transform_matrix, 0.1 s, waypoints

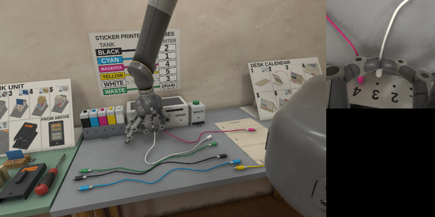R 647 -105 38, 4 -14 -99, 52 85 -10, 0, tips 0 -14 158, 30 117 163, 0 9 161, -30 117 163. Base. Camera 122 332 405, 67 -64 -36, -71 -71 -6
matrix: -0.850 0.525 0.045 0.647 0.514 0.845 -0.145 -0.105 -0.114 -0.100 -0.988 0.038; gripper: 0.000; thumb: 0.000 -0.014 0.158; index: 0.030 0.117 0.163; middle: 0.000 0.009 0.161; ring: -0.030 0.117 0.163
base: 0.000 0.000 0.000

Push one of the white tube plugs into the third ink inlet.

matrix: -0.851 0.523 0.048 0.647 0.511 0.847 -0.148 -0.106 -0.117 -0.101 -0.988 0.038; gripper: 0.001; thumb: 0.000 -0.011 0.156; middle: 0.000 0.003 0.158
